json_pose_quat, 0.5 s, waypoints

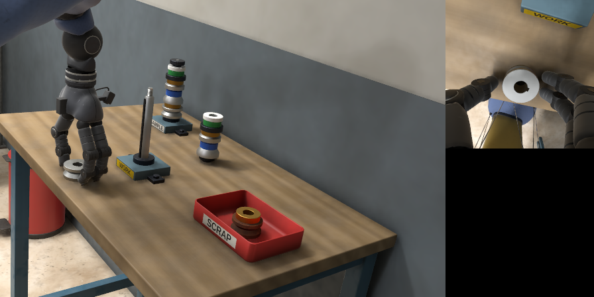R 592 161 24, 0 0 -100, 33 -95 0, 70, tips 0 -47 177, 15 45 177, -15 45 178. Camera 303 -885 497, 49 80 -35, 87 -47 14
{"arm": {"position": [0.592, 0.161, 0.024], "rotation": [0.001, 0.986, 0.165, 0.002], "gripper": 0.070, "thumb": [0.000, -0.047, 0.177], "index": [0.015, 0.045, 0.177], "middle": [-0.015, 0.045, 0.178]}}

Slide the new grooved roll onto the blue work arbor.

{"arm": {"position": [0.592, 0.160, 0.024], "gripper": 0.046, "thumb": [0.000, -0.035, 0.177], "index": [0.015, 0.033, 0.178], "middle": [-0.015, 0.033, 0.178]}}
